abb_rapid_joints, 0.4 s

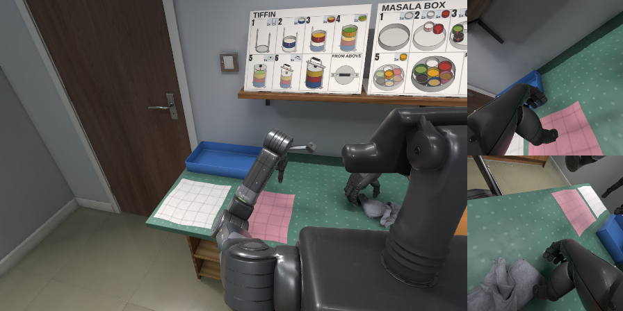R joints 81 33 -71 78 95 -87 -62, 533 -154 837, 6 -24 -97, -24 94 -25, 60, tips 15 9 124, 21 84 125, 4 84 125, -13 85 121, -28 87 109. L joints 57 18 -25 108 23 -111 31, 550 159 932, 0 0 -100, -100 0 0, 60, tips 15 -9 124, 21 -84 126, 4 -84 125, -12 -85 122, -28 -87 109. Torso joints 216. Base. Camera -196 194 1509, 82 15 -55, 14 -99 -7
T_ROB_R: MoveAbsJ [81.0,33.0,-70.5,77.8,94.7,-86.8,-62.3], vmax, fine, tool0;
T_ROB_R: g_MoveTo 60.4;
T_ROB_R: Set_thumb [14.6,8.8,124.2];
T_ROB_R: Set_index [20.7,84.3,125.1];
T_ROB_R: Set_middle [4.4,84.2,125.2];
T_ROB_R: Set_ring [-12.6,84.6,121.5];
T_ROB_R: Set_little [-27.6,86.7,109.4];
T_ROB_L: MoveAbsJ [57.0,18.0,-25.3,107.9,23.3,-111.0,30.9], vmax, fine, tool0;
T_ROB_L: g_MoveTo 60.3;
T_ROB_L: Set_thumb [15.0,-9.1,124.4];
T_ROB_L: Set_index [20.8,-84.4,125.5];
T_ROB_L: Set_middle [3.8,-84.4,125.4];
T_ROB_L: Set_ring [-12.2,-85.0,121.9];
T_ROB_L: Set_little [-28.1,-86.7,109.3];
Set_torso [215.8];
Set_base [0.0,0.0,0.0];

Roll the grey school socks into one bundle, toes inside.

T_ROB_R: MoveAbsJ [79.0,38.4,-68.4,84.9,94.8,-82.8,-57.6], vmax, fine, tool0;
T_ROB_R: g_MoveTo 51.3;
T_ROB_R: Set_thumb [14.6,13.8,124.2];
T_ROB_R: Set_index [20.6,79.3,125.1];
T_ROB_R: Set_middle [4.4,79.2,125.2];
T_ROB_R: Set_ring [-12.6,79.6,121.5];
T_ROB_R: Set_little [-27.6,82.7,109.4];
T_ROB_L: MoveAbsJ [57.0,18.0,-25.3,108.0,23.3,-111.1,30.9], vmax, fine, tool0;
T_ROB_L: g_MoveTo 60.2;
T_ROB_L: Set_thumb [15.0,-9.2,124.4];
T_ROB_L: Set_index [20.8,-84.6,125.5];
T_ROB_L: Set_middle [3.6,-83.9,125.5];
T_ROB_L: Set_little [-28.0,-86.8,109.2];
Set_base [0.1,-0.1,0.0];
